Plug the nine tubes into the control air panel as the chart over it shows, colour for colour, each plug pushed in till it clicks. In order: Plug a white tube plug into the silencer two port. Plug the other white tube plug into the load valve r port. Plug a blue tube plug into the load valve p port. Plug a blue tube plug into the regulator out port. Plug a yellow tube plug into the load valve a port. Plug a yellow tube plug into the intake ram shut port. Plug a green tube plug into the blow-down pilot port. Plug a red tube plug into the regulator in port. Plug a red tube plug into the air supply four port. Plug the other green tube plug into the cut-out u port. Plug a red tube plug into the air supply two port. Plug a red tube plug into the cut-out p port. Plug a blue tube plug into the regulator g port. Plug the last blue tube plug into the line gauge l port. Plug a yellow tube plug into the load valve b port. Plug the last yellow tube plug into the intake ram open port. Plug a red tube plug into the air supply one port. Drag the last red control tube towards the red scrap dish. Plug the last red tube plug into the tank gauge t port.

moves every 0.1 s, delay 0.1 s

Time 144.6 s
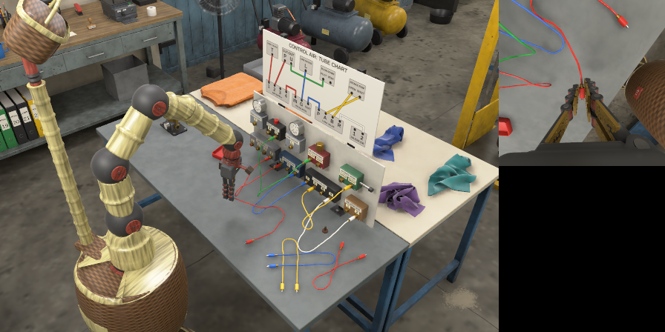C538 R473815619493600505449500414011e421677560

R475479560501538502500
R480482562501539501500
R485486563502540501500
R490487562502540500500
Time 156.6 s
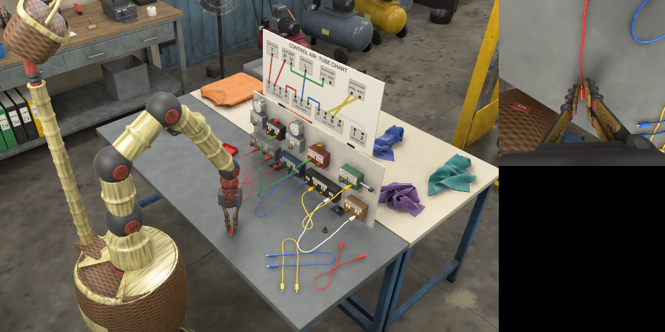C538 R478843591500599489600500491012e432687563

R500475500500499500500
R501456505500495500500
R502444511500490500500
R505438522500481501500
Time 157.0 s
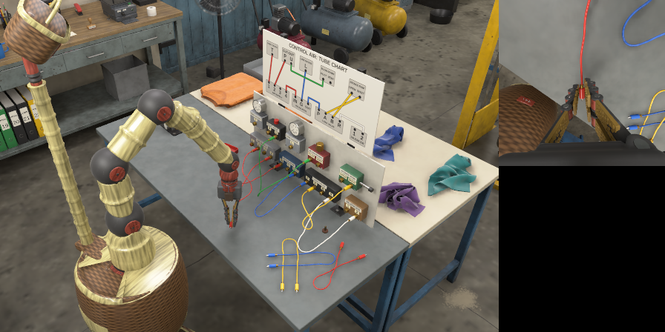C538 R478827594501599490600499498011e424680558

R507440531499473501500
R510444539499466501500
R511448543499462501500
R511451545500460501500
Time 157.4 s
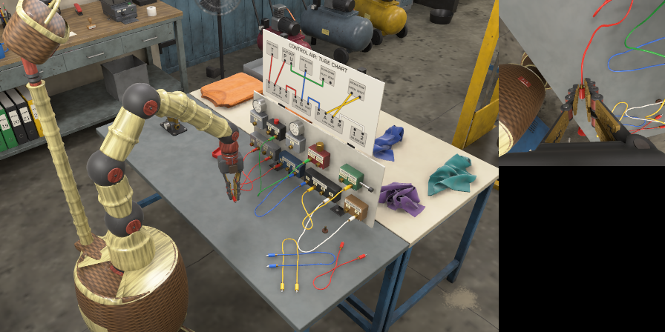C538 R482805608505599490591500541011e417674557

R511451545500459500500
R511454545501460500500
R511459546501460500500
R512468548500460500500
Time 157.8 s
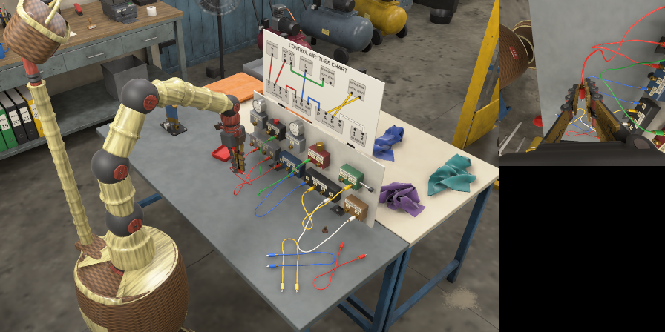C538 R486786627509599494554500584011e417673560

R512477550500460500500
R513488551500460501500
R513496552501460500500
R513502553501460500500
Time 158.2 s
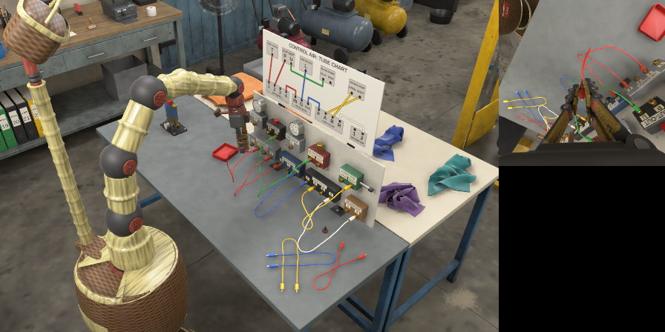C538 R491781649510599499500501600011e423677571

R513505554501460500500
R517509556501462500500
R521514555501465500500
R523518546502474500500
